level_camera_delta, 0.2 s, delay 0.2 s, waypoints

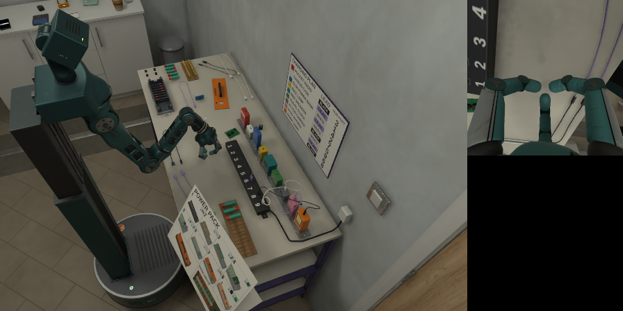R -110 1215 1013, 1 99 -12, -99 0 -13, 16, tips 0 -16 137, 14 8 136, -14 8 136. Base. Camera 1298, 1 77 64, 100 -1 0

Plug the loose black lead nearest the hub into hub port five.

R404522519496474505499t500500500i499500499m500500499 B500500500
